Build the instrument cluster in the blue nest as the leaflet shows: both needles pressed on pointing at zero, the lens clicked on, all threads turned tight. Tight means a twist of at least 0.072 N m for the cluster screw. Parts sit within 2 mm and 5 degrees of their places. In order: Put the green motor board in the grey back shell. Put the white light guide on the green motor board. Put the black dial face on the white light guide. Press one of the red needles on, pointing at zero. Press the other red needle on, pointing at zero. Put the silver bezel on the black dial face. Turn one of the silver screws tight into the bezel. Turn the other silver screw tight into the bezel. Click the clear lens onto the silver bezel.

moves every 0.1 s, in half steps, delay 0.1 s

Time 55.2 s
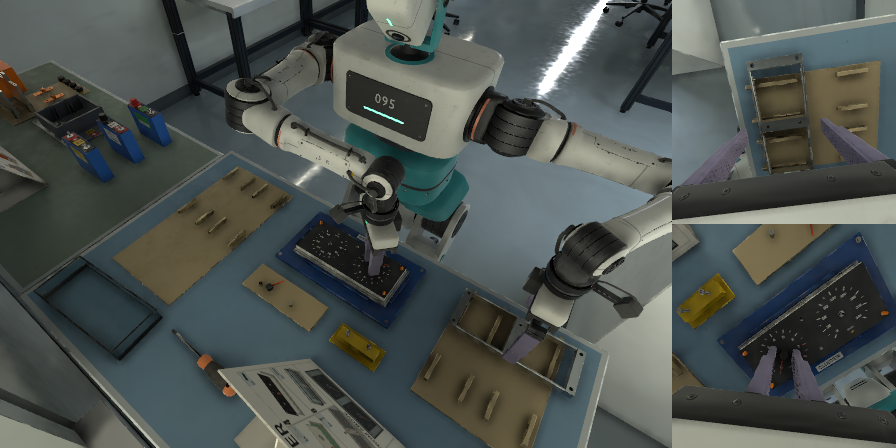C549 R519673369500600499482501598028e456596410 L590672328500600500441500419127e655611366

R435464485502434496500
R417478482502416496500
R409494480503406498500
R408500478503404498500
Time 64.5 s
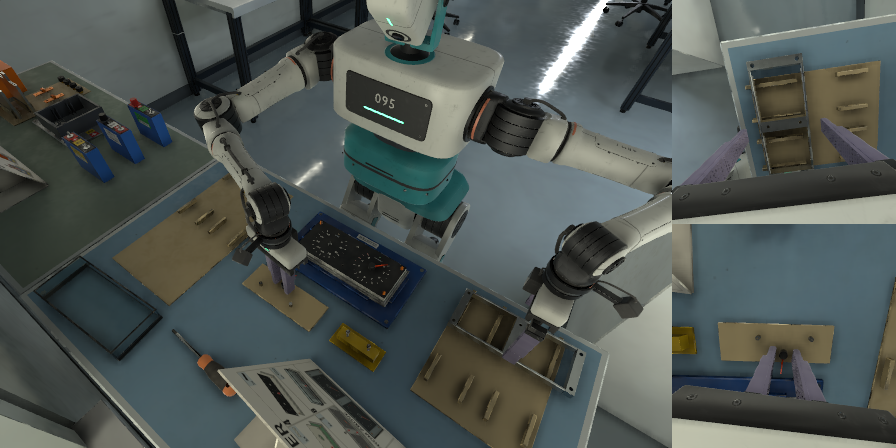C549 R469684362500600500427500568029e434619428 L590672328500600500441500419127e655612366

hold
hold
hold
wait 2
R500478500
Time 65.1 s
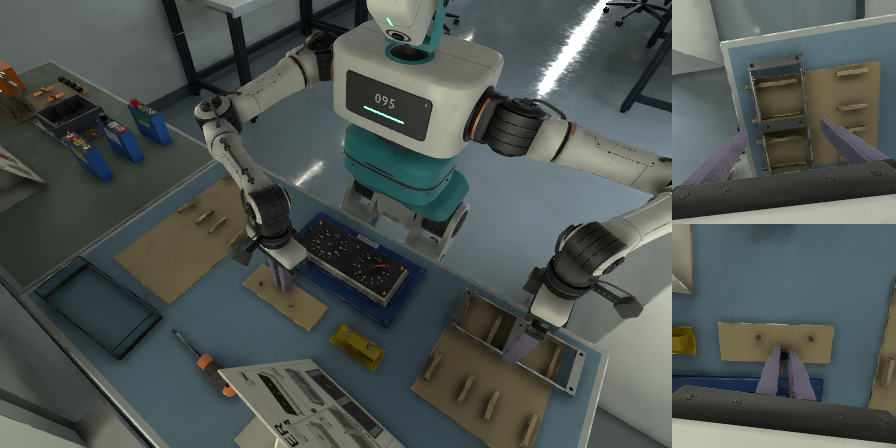C549 R469684362500600500427500568014e434619428 L590672328500600500441500419127e655612366

R501456502
R505442504500502500500
R512442512500508500500
R534456533502526499500
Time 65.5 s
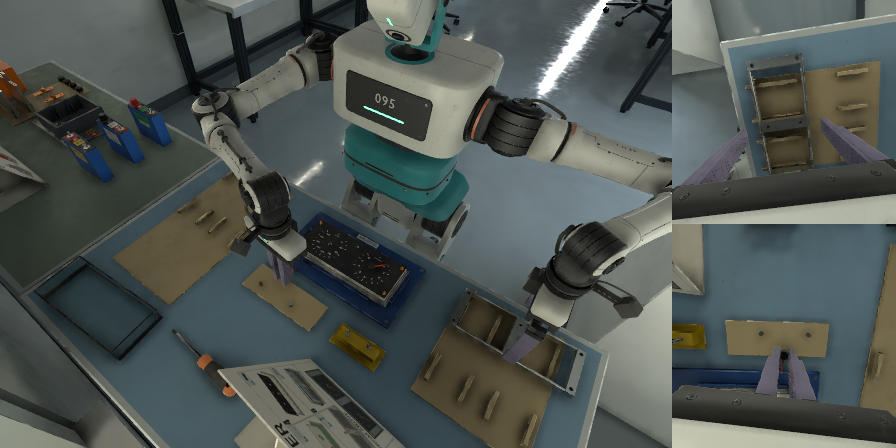C549 R470676362500600499427500569014e433616428 L590672328500600500441500419127e655612366

R555474558502542499500
R571488572500552500500e496498505
R578498577502558499500
R573500571502554499500
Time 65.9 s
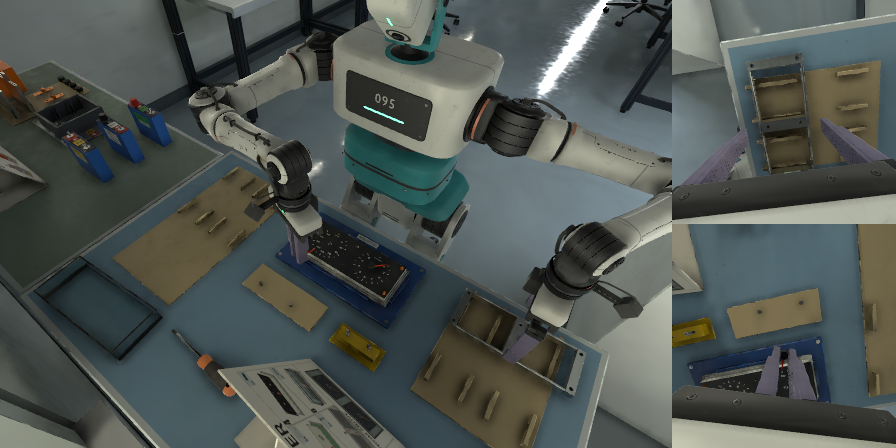C549 R483669375499600499455501589014e432614429 L590672328500600500441500419127e655612366

R562502561502546499500e508494490
R543512542502532499500e505480492
R522518522502516499500
R508512509501506497500
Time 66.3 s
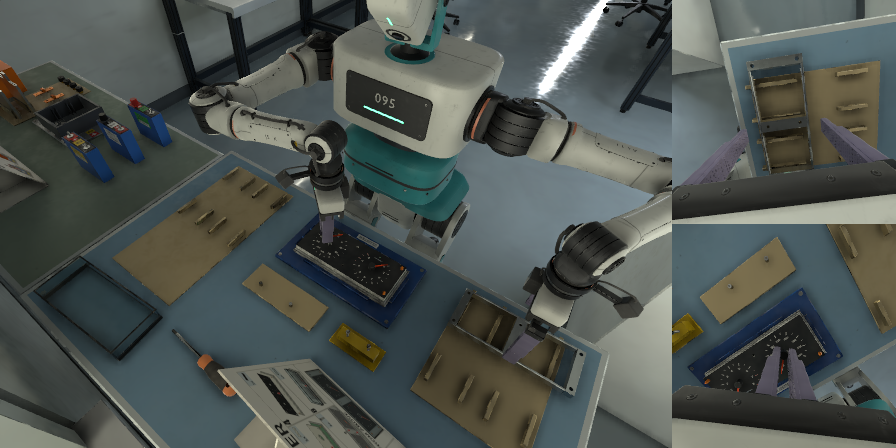C549 R494670386499600499482501598014e433612428 L590672328500600500441500419127e655611366

hold
hold
hold
R499502498
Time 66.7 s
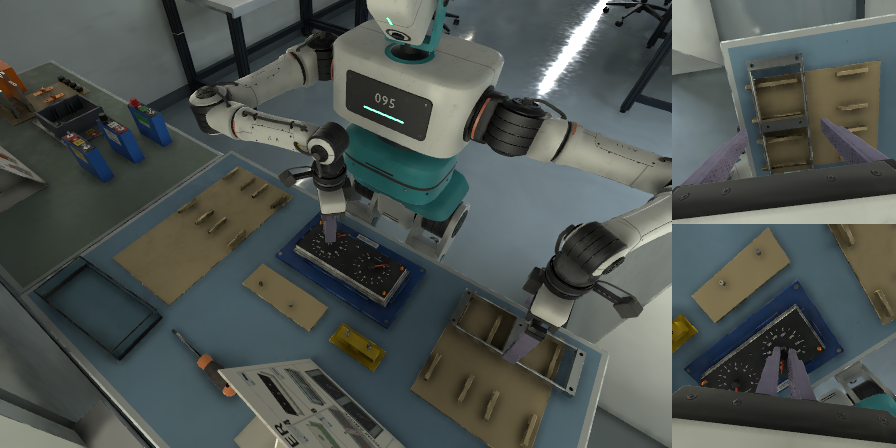C549 R495672387500600499485500599014e433613428 L590672328500600500441500419127e655611366

R502506499
R502508499
R502506499
R500506500
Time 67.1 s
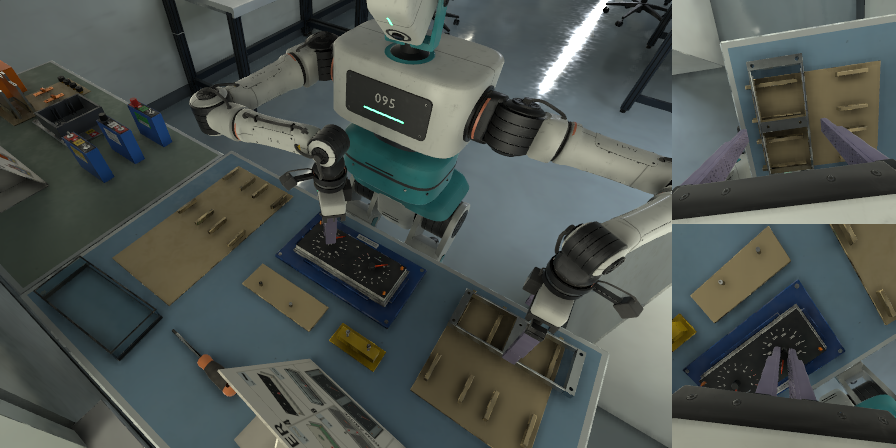C549 R496673387500600500485500599014e433614428 L590672328500600500441500419127e655611366

R500508500
R500510500
R500512500
R500512500
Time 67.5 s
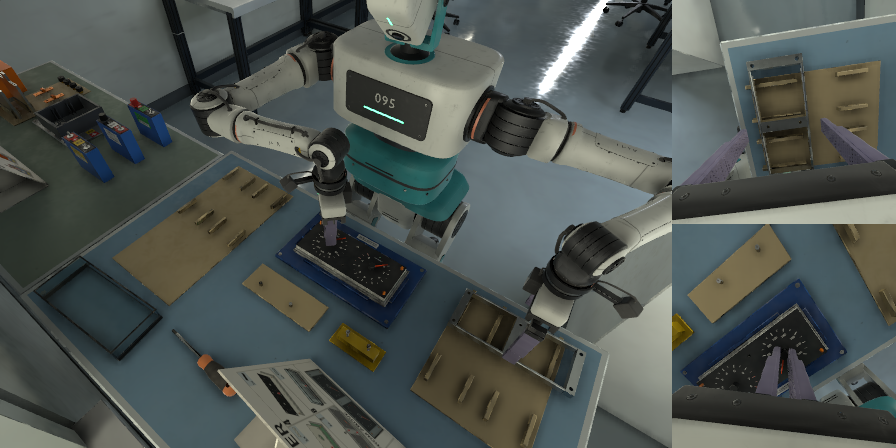C549 R496675387500600500485500599014e433615428 L590672328500600500441500419127e655611366

R500512500501502502500
R500508500
R500500500500500500500
hold
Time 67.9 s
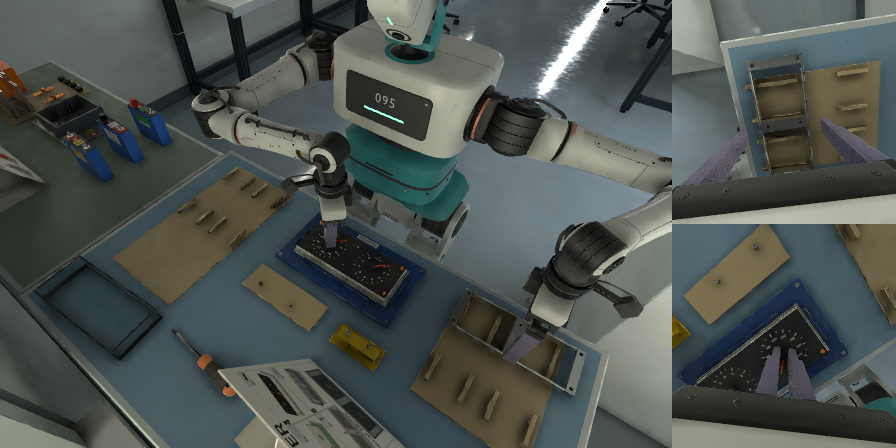C549 R496676387499600500486500599014e433615428 L590672328500600500441500419127e655611366

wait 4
R500506500
R500512500
R500516500
R500522500
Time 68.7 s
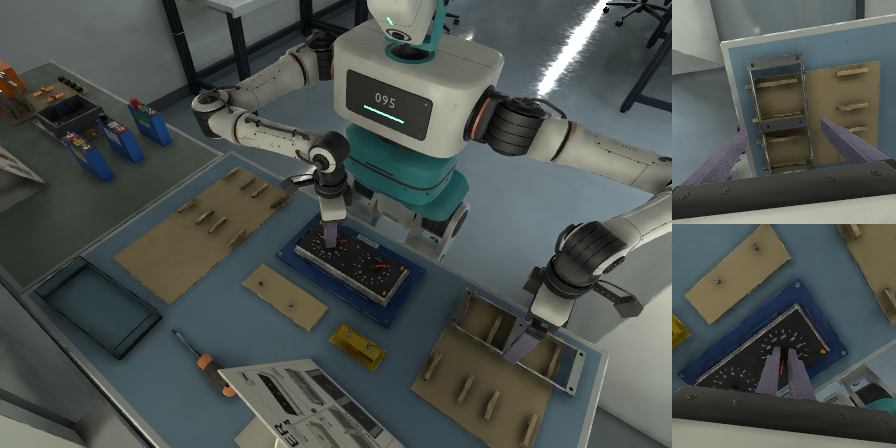C549 R496677387499600500485500599014e433616428 L590672328500600500441500419127e655611366

hold
hold
R500510500
R500502500
R500500500
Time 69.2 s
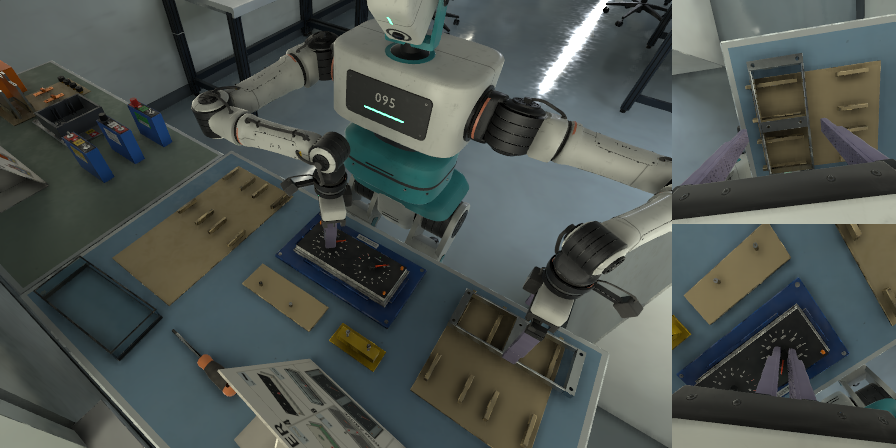C549 R496677387499600500485500599014e433616428 L590673328500600500441500419127e655612366

hold
hold
hold
R500500500502500499514
hold
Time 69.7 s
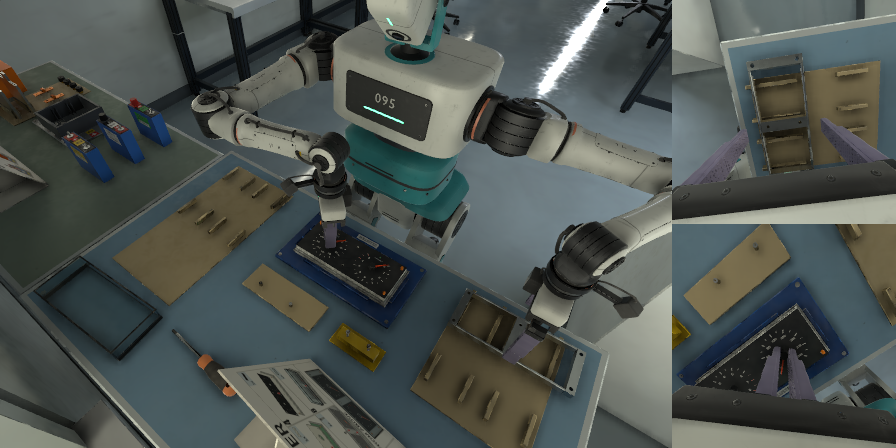C549 R496677387500600500485500599014e433616428 L590672328500600500441500419127e655612366

R500500500500500500500
hold
hold
hold
